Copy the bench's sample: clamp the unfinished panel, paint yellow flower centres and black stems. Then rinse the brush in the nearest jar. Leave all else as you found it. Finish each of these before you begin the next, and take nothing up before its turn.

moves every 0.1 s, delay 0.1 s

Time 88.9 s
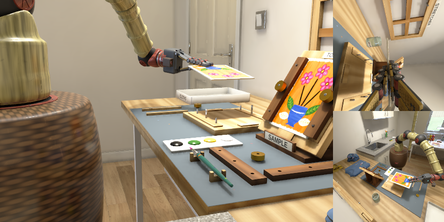C512 R536525537579511440504401487003e455453497

hold
R499497498
hold
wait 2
R500513498500500499500
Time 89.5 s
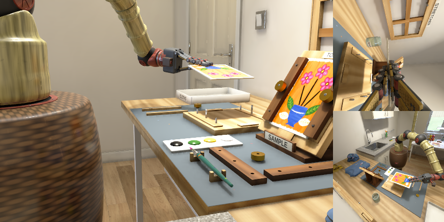C512 R536525537579511440504401487003e455453497

R501531499
R501548499500499498500
R502552500501498497500
R501547499
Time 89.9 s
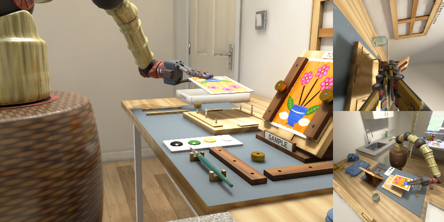C512 R537536537579510440503401487003e456463499

R500536498
R500523498501499499500
R499515498
R498507498
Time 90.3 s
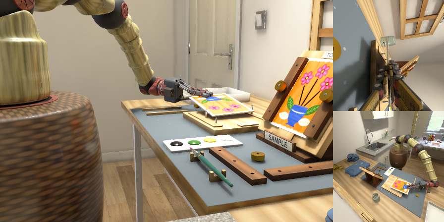C512 R537553537580509441500401486003e456477501

R497502498
R496498498
R496498497
R498499498499500502500
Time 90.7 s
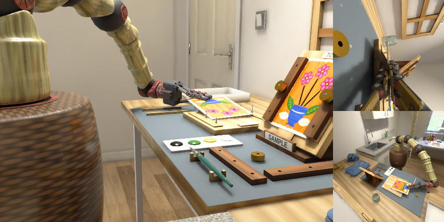C512 R536555537581509442501401486003e455479501

R500501498498501504500
hold
R501500498
hold
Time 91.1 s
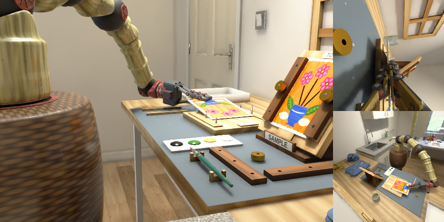C512 R536556537580511441504401488003e456478501

R501498499501500500540
R501498499501500500540
R501497499500500500540
R500498498500500500540
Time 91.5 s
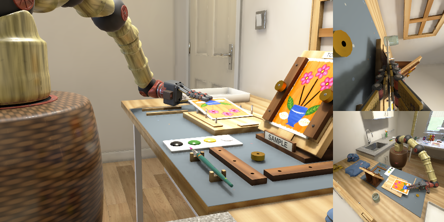C512 R536556537580511441504401487005e456479501

R499498498500500500540
R499498498
hold
hold
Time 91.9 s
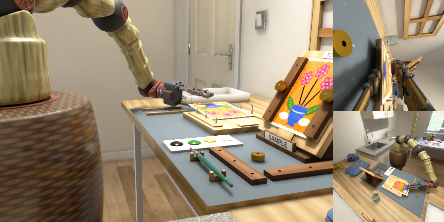C512 R536556537580511441504401488037e456479501

hold
hold
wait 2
R495498512
R491498525
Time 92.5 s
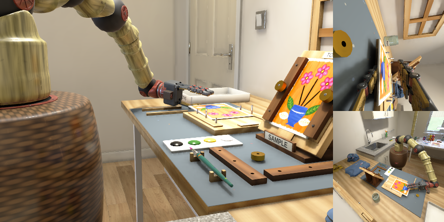C512 R536556537580511441504401488048e456479501

R492497531502500501500
R499495526504500501500
R511490514507499502500
R520489502509499503500
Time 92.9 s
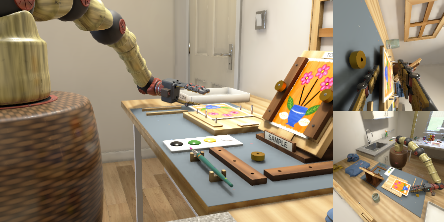C512 R534556548580513441505401485048e454489503

R526486497511500503500
R525489495510500503500
R520492489507499502500
R514495482504499502500
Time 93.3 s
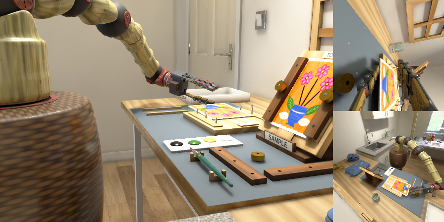C512 R544552549579524443509404472048e459482502

R509497476502500501500
R507498475
R508500473
R508499474
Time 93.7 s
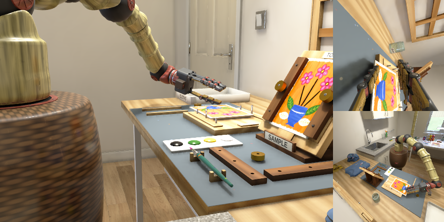C512 R548551543579527445510406469048e462471499

R507499476
R506499478
R506499480
R505499482
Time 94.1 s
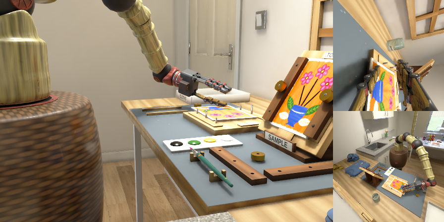C512 R551552532579527445510406469047e465464496

R503499488
R501497494
R498485501502499503500
R497474502504497507500
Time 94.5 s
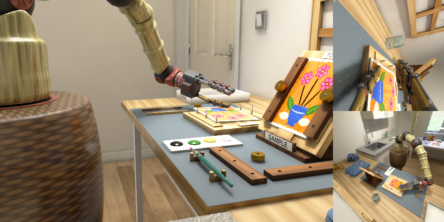C512 R553552527579527445511406469047e466461494

R497469494509493513500
R498475481512490519500
R499479473515486523500
R498482470516485524500
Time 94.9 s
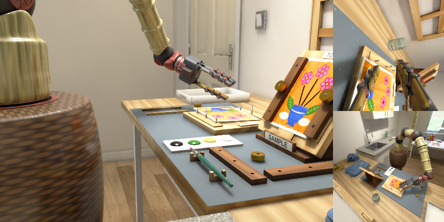C512 R552543525577545456529412461048e465438486

R498483470517484522500
R498483471518482521500
R498484472518481519500
R498483473518482517500
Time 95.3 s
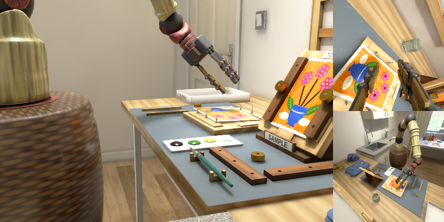C512 R551537513565575487563437455048e465408461

R499488481513488512500
R500493492
hold
hold
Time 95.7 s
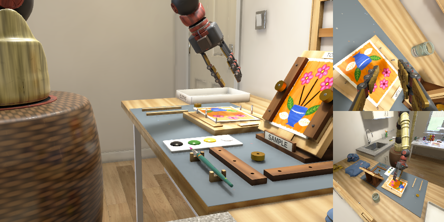C512 R551532505552585513580457458048e466396444

hold
hold
hold
hold
